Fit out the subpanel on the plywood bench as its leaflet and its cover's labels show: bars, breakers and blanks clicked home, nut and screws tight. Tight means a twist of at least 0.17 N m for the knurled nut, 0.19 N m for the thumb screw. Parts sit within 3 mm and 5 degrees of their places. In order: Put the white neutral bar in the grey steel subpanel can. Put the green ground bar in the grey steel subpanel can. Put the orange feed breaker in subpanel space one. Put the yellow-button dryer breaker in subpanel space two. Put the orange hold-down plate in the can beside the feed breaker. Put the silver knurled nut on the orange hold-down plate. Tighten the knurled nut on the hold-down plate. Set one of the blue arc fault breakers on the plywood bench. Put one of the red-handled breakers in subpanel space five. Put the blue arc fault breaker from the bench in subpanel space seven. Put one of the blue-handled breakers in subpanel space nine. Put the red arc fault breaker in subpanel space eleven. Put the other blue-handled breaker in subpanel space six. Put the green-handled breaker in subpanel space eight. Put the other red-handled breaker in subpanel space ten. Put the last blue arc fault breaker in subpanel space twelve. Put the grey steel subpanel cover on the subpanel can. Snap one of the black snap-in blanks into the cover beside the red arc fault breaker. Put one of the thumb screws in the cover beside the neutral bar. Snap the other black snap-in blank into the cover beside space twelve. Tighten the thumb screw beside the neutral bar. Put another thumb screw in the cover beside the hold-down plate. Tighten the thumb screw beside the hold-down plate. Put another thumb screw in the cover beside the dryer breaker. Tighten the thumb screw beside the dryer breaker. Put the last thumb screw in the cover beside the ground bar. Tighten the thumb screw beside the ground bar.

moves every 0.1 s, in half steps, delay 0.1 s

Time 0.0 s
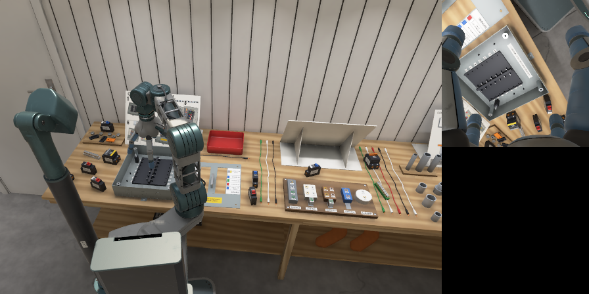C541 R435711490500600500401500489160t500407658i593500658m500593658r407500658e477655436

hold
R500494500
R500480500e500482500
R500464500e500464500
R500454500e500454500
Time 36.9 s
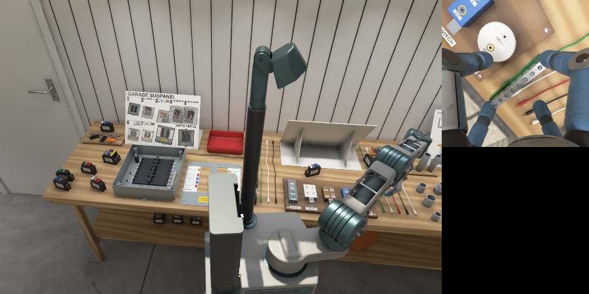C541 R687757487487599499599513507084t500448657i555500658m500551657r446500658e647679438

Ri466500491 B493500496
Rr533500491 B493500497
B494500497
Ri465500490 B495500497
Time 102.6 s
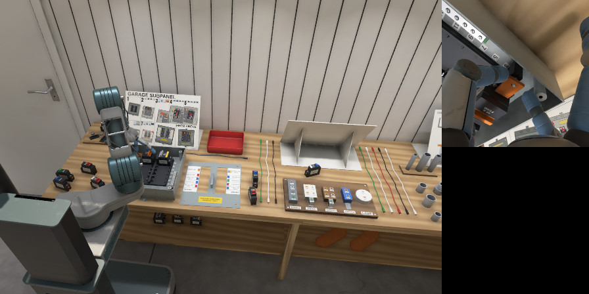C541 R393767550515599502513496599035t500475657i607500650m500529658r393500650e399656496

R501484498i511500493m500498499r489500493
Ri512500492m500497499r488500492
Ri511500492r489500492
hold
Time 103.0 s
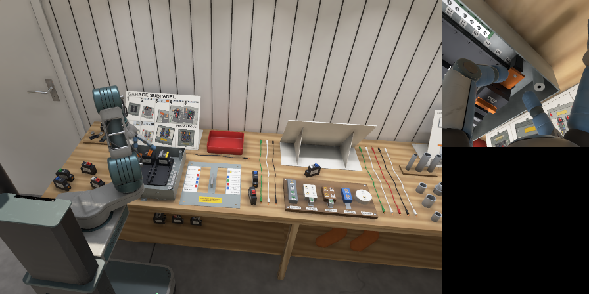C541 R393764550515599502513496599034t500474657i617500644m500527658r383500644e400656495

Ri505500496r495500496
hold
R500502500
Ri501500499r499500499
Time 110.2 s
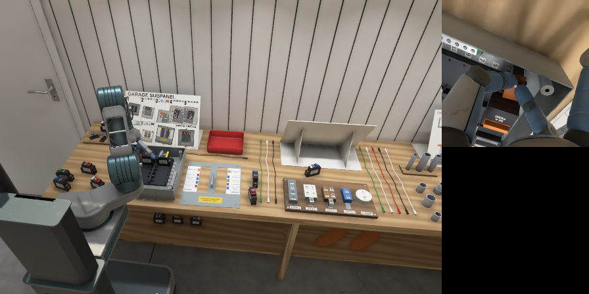C541 R394771550509599495546500589003t500488656i620500642m500511656r383500643e401659501

R500500500t500501500i496500503
Ri496500503r504500503
Ri496500503r504500503
Ri496500503r504500503
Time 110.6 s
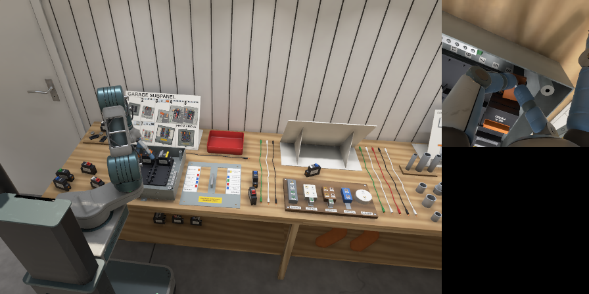C541 R394771550509599495546500589003t500489656i615500646m500511656r388500647e401659501

R500500500500508500500m500498499
R500500500503520500500t500499500i499500500m500499499r500500501
R500500500503522500500i502500499m500499500r497500498
R500500500501514498500m500500501r496500497
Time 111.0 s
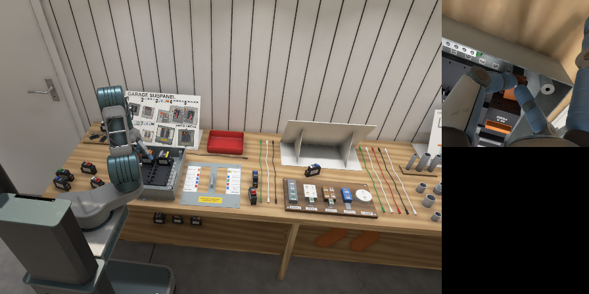C541 R394771550509599495554499584003t500488656i611500648m500511656r390500650e401658501

R500494500t500501500m500498499r495500496
R498482499500500500500i502500499m500497498r495500496
R498472499t500500499i502500498m500498499
R501464498t500494501i505500496m500507501r495500495
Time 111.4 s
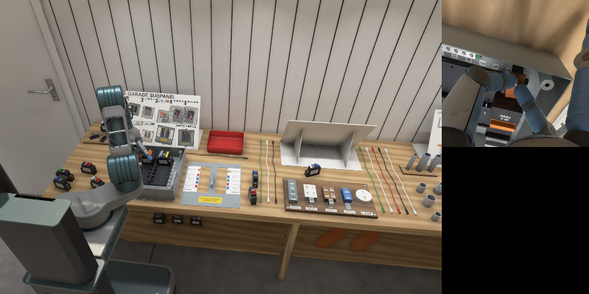C541 R394768550509599495557499582001t500489656i614500647m500509655r385500646e401657499

R502468501t500487501i508500493m500515502r493500494
R500484500t500487502i508500493m500516502r493500494
Rt500491501
Ri503500497
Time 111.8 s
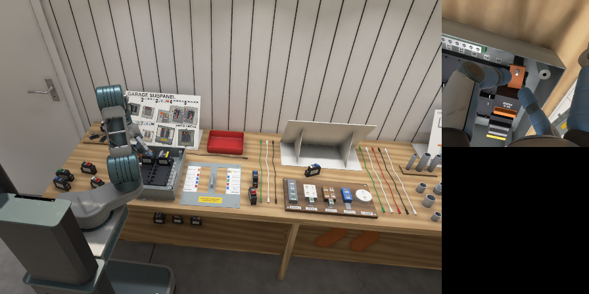C541 R394763550509599495557499582028t500476657i622500640m500523657r377500639e402655497

hold
Rm500501500
hold
R500502500499492502500t500512500m500488500
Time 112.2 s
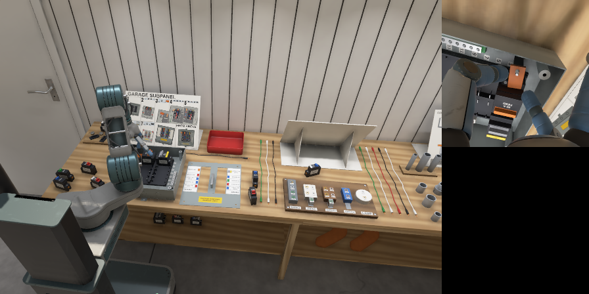C541 R394763550509599495557499582033t500474658i624500638m500526657r376500638e402656497

R500508500497478500500t500503499i499500501m500496499r501500501
R500512500497476500500t500504500i501500500m500496500r500500499
R499514502t500505500m500495500r500500499
R500514500t500504500m500496500r499500499
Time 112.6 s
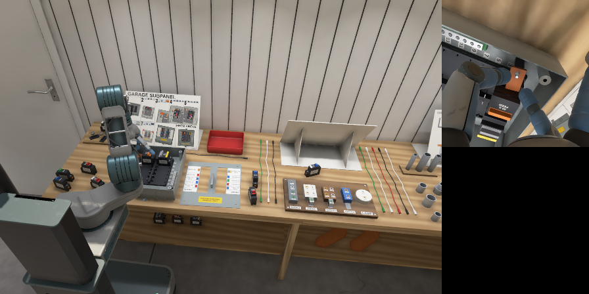C541 R394765550509599495546500589020t500480658i624500638m500520657r377500638e401656499

R500516500t500505500m500495500
R500512500t500503499i499500501m500497499r500500501
R500506500t500505498i496500503m500494497r505500504
Rt500502499i499500500m500498499r501500501
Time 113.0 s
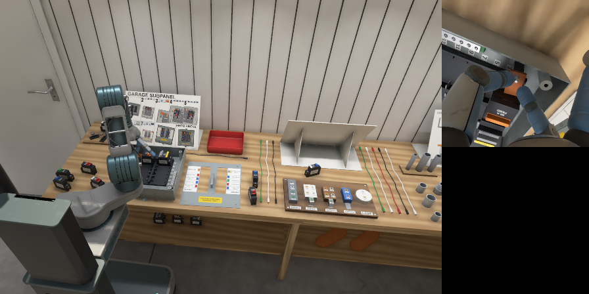C541 R394768550509599495546500589009t500486657i623500639m500514657r377500639e401657500

Rt500503499i497500502m500495498r504500504
Ri495500504r506500505
R500502500i496500504
R500506500t500498501i503500498m500502501r496500497
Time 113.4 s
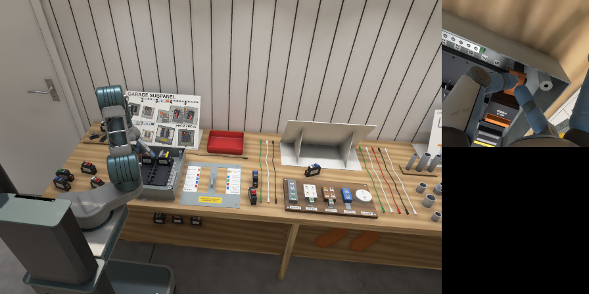C541 R394768550509599495546500589002t500489656i619500642m500510655r383500644e401657500

R500508500t500497502i505500496m500504503
R500510500
R501510498i502500498r497500497
R501510498
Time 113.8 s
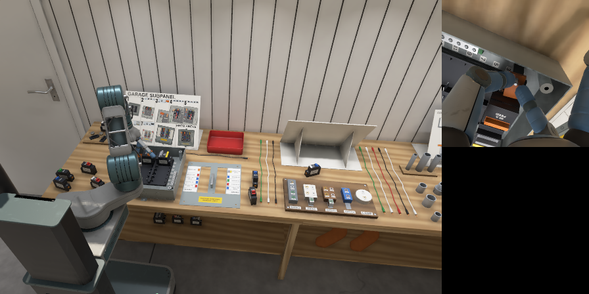C541 R394770550509599495546500589008t500486658i623500639m500514658r377500639e401658501

R500510500
R500500500
R500498500
hold
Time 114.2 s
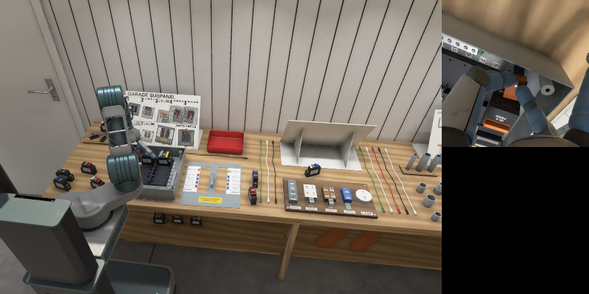C541 R394770550509599495546500589008t500486658i624500638m500514658r376500638e401658501

hold
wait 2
R500498500501498498500
R500500500503500500500
R498500499503514500500
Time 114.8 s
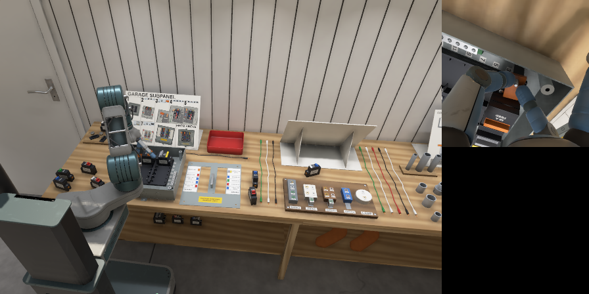C541 R394770550510599496545500589009t500486658i624500638m500514658r376500638e401658501

R500500500503526500500
R500500500501518498500
R500498500500506500500
R500488500
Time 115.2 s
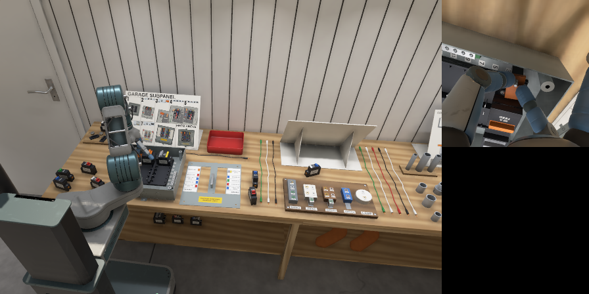C541 R394770550510599496556498583009t500486658i624500638m500514658r376500638e401658501

R500476500t500495500m500505500
R500466500t500487500m500513500
R500464500
R502476501t500493500
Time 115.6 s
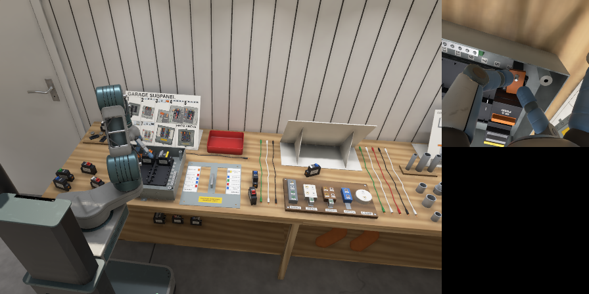C541 R394765550509599496556498583024t500478658i624500638m500521658r376500638e402655498

hold
hold
hold
hold
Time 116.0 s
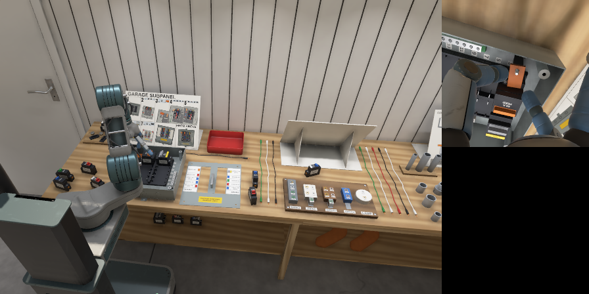C541 R394763550509599496556498583034t500474658i624500638m500527658r376500638e402655497

R500506500497488500500t500512500m500487500
R500514500497476500500t500503499i499500501m500495498r501500501
R499516502497482500500t500504499i501500500m500496499r500500499
R498516499t500503500m500496500r500500499
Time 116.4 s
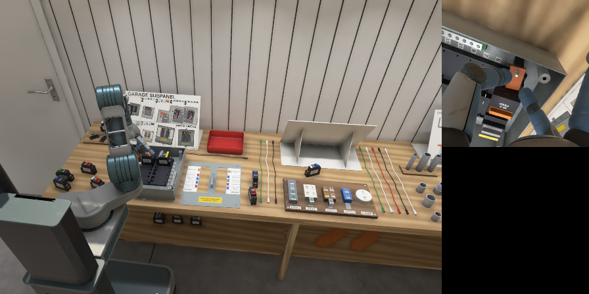C541 R394765550510599495547500588022t500479657i624500638m500520657r377500639e401656499

R498516499t500505499i498500502m500494499r502500501
R500514500t500503500i499500500m500497500r499500500
R500508500
Rt500503499i498500502m500495498r501500501
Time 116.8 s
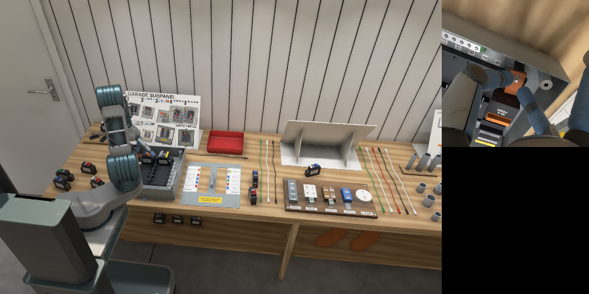C541 R394768550510599495547500588014t500483657i623500639m500516657r376500638e401657500

Rt500501500i501500499m500499500r501500500
Rt500503499i498500502m500495498r503500503
Rt500499501i501500499m500502501r499500499
Rt500501499i499500501m500498499r501500501
